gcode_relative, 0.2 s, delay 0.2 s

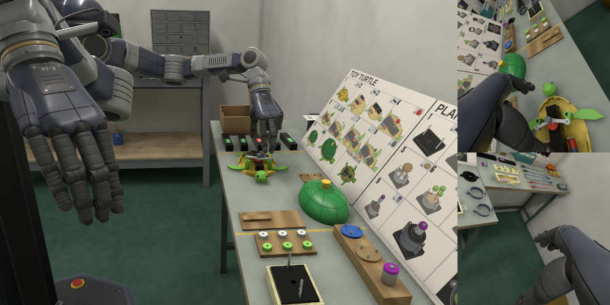R 494 -316 245, 0 0 -100, 89 -45 0, 96, tips 15 -12 123, 21 106 124, 4 106 125, -13 107 122, -28 104 102. L 558 306 89, 0 0 -100, -59 81 0, 96, tips 15 12 123, 24 -103 125, 6 -106 125, -10 -41 64, -22 -40 58. Camera 755 -599 436, -28 88 -38, 95 32 3

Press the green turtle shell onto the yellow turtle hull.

T2 G91 G1 X14.0 Y-10.0 Z8.1 A0.0 B-0.4 C3.8 S72.9
T2 M100 (thumb) 0.0 -7.0 0.0
T2 M100 (index) 0.1 5.8 -0.1
T2 M100 (middle) 0.0 7.0 -0.1
